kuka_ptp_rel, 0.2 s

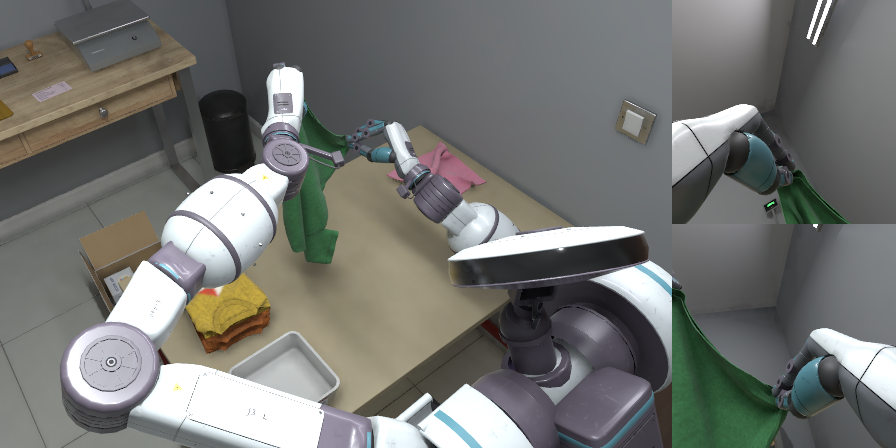R joints 51 30 -14 129 -15 -51 84, 775 -214 414, 90 36 -24, 42 -58 70, 0, tips 20 49 153, 31 57 153, 6 62 154. L joints 148 43 -103 116 4 -37 108, 769 -51 632, 73 -52 -44, -37 25 -90, 0, tips 20 -47 154, 32 -61 154, 6 -62 155. Torso joints 438. Base. Camera -140 536 1307, 57 -42 -70, -63 -77 -5

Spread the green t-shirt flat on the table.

R: PTP_REL {A1 0.93, A2 5.04, A3 0.32, A4 -0.51, A5 2.79, A6 1.86, A7 -2.73}
L: PTP_REL {A1 -0.42, A2 0.86, A3 -0.41, A4 1.80, A5 -1.06, A6 -0.34, A7 0.84}
